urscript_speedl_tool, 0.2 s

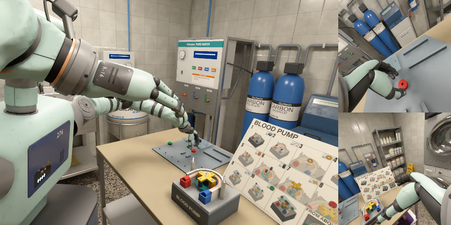R -28 79 319, 22 56 80, 96 4 -29, 81, tips 13 -10 103, 18 89 104, 3 90 105. L 155 473 992, 11 99 -11, -66 0 -75, 36, tips 13 -15 105, 20 -63 105, 5 -64 105. Base. Camera 516, 1 28 96, 100 -5 0

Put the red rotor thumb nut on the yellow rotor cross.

speedl(in_tool([0.000, 0.000, 0.000, 0.00, 0.00, 0.00]), a=5) # right
rq_move(0) # right
set_thumb([0.000, 0.000, 0.000]) # right
set_index([0.000, 0.000, 0.000]) # right
set_middle([0.000, 0.000, 0.000]) # right
speedl(in_tool([0.001, -0.002, 0.061, 0.00, 0.00, 0.00]), a=5) # left
rq_move(142) # left
set_thumb([0.000, 0.000, 0.000]) # left
set_index([0.000, 0.000, 0.000]) # left
set_middle([0.000, 0.000, 0.000]) # left
set_base([0.000, 0.000, 0.00])
